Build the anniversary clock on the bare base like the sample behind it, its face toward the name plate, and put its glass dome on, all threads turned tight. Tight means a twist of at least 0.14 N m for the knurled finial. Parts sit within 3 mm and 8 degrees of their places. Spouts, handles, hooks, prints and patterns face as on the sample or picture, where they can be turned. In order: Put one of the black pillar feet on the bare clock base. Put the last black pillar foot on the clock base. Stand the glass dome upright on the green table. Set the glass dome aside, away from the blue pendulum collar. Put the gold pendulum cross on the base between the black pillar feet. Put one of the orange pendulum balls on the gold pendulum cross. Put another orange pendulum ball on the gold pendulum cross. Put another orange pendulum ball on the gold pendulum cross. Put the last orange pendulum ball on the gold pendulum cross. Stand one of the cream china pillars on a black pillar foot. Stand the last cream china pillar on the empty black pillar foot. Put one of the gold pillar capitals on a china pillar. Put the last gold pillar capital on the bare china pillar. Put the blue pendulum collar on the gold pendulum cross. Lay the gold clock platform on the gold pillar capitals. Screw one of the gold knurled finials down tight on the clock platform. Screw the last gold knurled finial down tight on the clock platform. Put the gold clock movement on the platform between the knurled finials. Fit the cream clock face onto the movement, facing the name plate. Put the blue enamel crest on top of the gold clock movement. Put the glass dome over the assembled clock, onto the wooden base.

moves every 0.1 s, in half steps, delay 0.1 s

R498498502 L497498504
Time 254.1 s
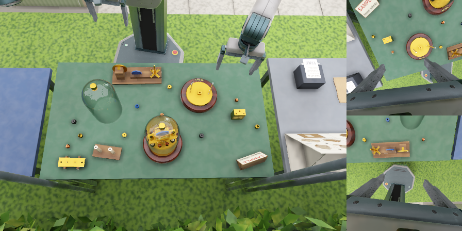C570 R440727442500600500401500516128e357674433 L573727383500600500401500516128e604657463

R498494502 L497494504
R498484502e500488498 L498482502e497484496
R499468504e500472498 L500466502e497468496
R499450504e500456498 L498448502e497454496
R499438504e502448500 L497436504e497448496
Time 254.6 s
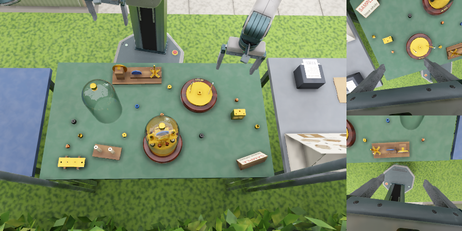C570 R440723442500600500401500516128e357670433 L573723383500600500401500516128e604653463

R497440504e500448500 L497438504e497446496
R497444504e500448500 L500442502e497446496
R497448504e500452498 L500448502e497448496
R498450502e500454498 L498448502e497450496
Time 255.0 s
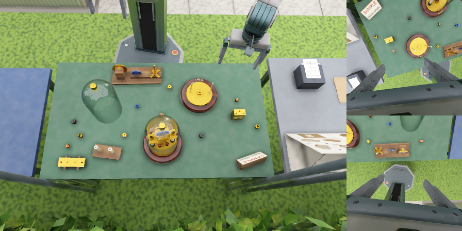C570 R440714442500600500401500516128e358662434 L573714383500600500401500516128e604646463

R498448502e500454498 L497448504e497450496
R498450502e500454498 L497448504e499450496
R497448504e500452498 L497448504e499450496
R499450504e500452498 L497448504e499450494
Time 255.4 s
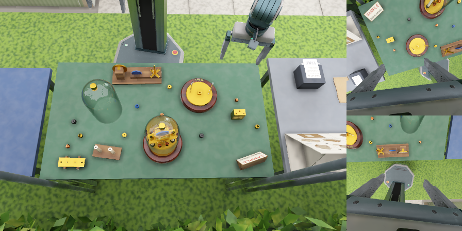C570 R440705442500600500401500516128e358654434 L573705383500600500401500516128e604637463

R499456504e501456496 L498454502e499452494
R498470502e499466496 L498466502e501462494
Re499484496 Le499478494
hold
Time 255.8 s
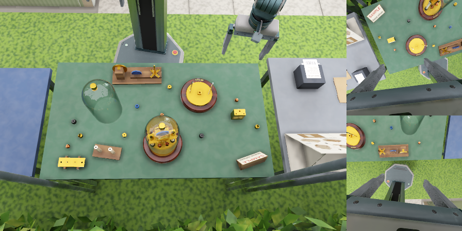C570 R440697442500600500401500516128e358645433 L573697383500600500401500516128e604628463

L499498504
hold
R499496504
hold
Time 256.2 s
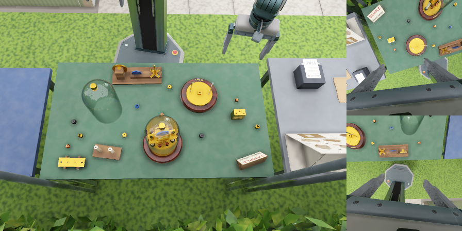C570 R440697442500600500401500516128e357645433 L573697383500600500401500516128e604627463

B502502503
B510508514
B521517531
B533527548
